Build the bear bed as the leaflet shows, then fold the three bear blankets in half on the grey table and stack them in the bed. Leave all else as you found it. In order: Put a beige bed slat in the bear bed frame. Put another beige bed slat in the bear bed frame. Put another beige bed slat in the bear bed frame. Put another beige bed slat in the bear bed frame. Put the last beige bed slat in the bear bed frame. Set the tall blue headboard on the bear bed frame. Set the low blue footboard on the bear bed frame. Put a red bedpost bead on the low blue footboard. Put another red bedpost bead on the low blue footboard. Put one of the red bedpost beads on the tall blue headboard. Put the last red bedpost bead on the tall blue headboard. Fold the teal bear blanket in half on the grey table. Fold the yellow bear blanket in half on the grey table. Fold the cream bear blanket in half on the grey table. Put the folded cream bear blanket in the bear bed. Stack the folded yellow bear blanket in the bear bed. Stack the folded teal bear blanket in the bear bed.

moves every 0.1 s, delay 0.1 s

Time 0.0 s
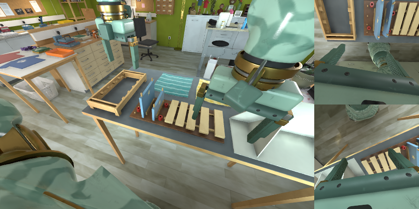C544 R537554290500600500414500552110e598505252 L468544350500600500585500448110e411486306 E531544

hold
E491499
E469497
E437493
E404489
E377486
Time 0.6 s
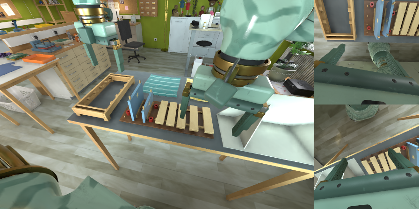C543 R527554295500600500407500537110e594505267 L450544344500600500593500462110e400486291 E522543

E360485
E357485
E367485
E389488
E421491
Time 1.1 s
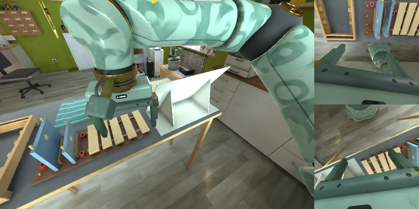C538 R478555296500600500406500467110e547506319 L388546282500600500594500533110e386488210 E481539

hold
hold
hold
hold
hold
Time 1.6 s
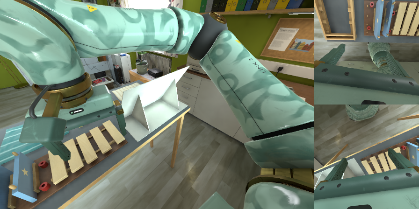C537 R465556290500600500415500448110e527507327 L380546257500600500586500552110e393488186 E469537

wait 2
E504503
E525516
E557536
E591557
E616573
E626579
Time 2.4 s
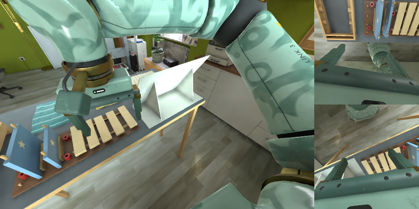C544 R477554297500600500406500465110e545505321 L387544281500600500594500535110e386486208 E480544

E618574
E593559
E558536
hold
hold
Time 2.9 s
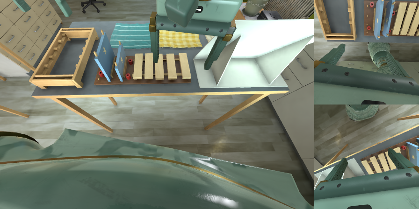C565 R515548305500600500402500521110e586499289 L431538339500600500598500479110e392480279 E512565

hold
hold
hold
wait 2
B502499501
B505498503
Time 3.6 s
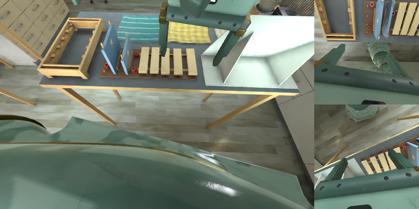C566 R518548304500600500403500524110e588499286 L435538342500600500597500475110e393480283 E514566

L501500500 B508497505
B511497506
R500500500 B514495508
B517494510
L500499500 B519493511
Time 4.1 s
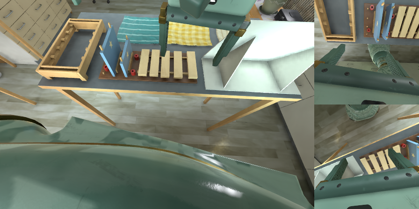C566 R518548304500600500403500524110e588499285 L435538342500600500597500475110e393480283 E514566

B521493512
B524492514
B526491515
B527491515
B527491516
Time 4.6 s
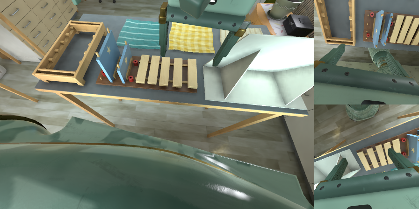C566 R518548304500600500403500524110e587499284 L435538342500600500597500475110e393480282 E514566

R500499499 B528490516
B528490516
B528491516
B527491516
B526491515
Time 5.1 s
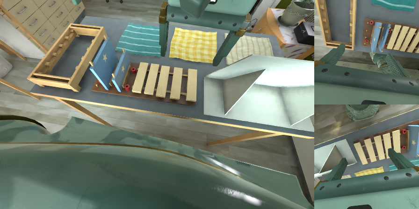C566 R518548304500600500403500524110e588499286 L435538342500600500597500475110e393480283 E514566

B525491514
B523492513
B521493512
B519494511
B516495509
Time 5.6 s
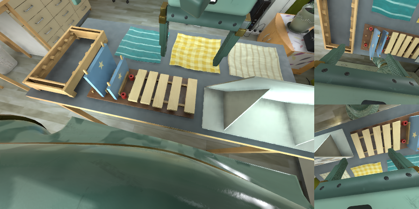C566 R518548304500600500403500524110e588499286 L435538342500600500597500475110e393480283 E514566

B513495507
B509496506
B506498504
B503499502
hold
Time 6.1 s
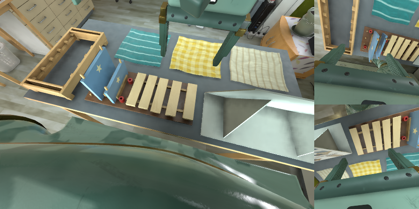C566 R518548304500600500403500524110e588499286 L435538342500600500597500475110e393480283 E514566

hold
hold
R502499501500502500500
R504498504500504500500
R508495508500508499500
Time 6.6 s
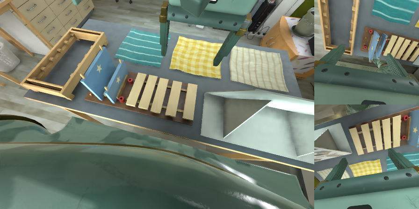C566 R518548305500600500403500526110e588499286 L435538342500600500597500475110e393480283 E514566

R512494512501512499500
R515493515501514499500
R516492516500516498500
R517491517500517498500
R517491517501517498500
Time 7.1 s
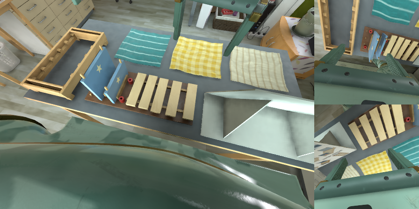C566 R526544312502600500413502549110e590497284 L435538342500600500597500475110e393480283 E514566

R517491518501517498500
R517491517501517498500
R517491517501517498500
R518491517501517498500
R518492516501517499500
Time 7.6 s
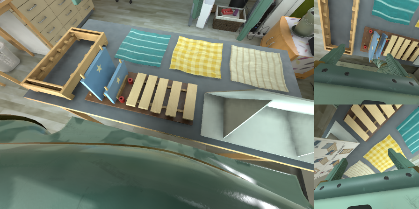C566 R535539322505600500433503574110e591494281 L435538342500600500597500475110e393480283 E514566

R518492515501517499500
R519493513501517498500
R519494512501517497500
R520494510501517497500
R520494508501516498500
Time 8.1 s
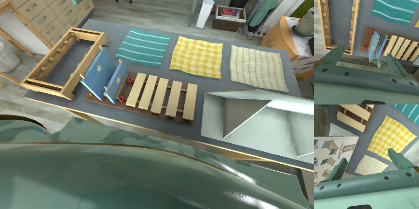C566 R546535330509600499463504593110e592492280 L435538342500600500597500475110e393480283 E514566

R521495507501516498500
R522496506501517497500
R522497503501517497500
R522497502501517497500
R523498500501517497500
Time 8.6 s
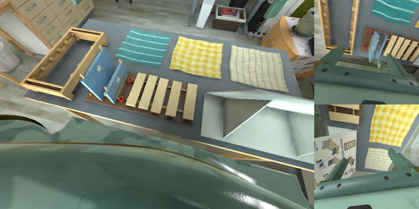C566 R558533333512599497495503600110e594491277 L435538342500600500597500475110e393480283 E514566

R524498499501516497500
R524499498501516497500
R525499496501517497500
R525500494501517497500
R525501493501516497500
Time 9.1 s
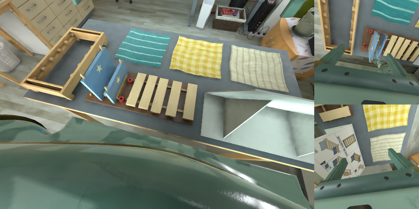C566 R570533332516599495523501597110e598491274 L435538342500600500597500475110e393480283 E514566

R527501492501516496500
R527501490501517496500
R527502489501517496500e514504490
R527502489501517496500
R527503488500516496500
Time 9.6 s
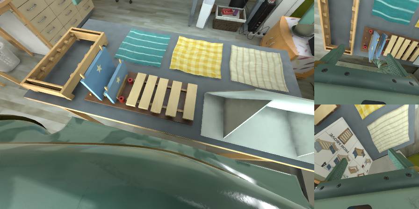C566 R585534328520598491552497585110e605491269 L435538342500600500597500475110e393480283 E514566

R527503488500516496500
R527502488501516497500
R527502488501517497500
R527502488501517496500
R527503488501517496500
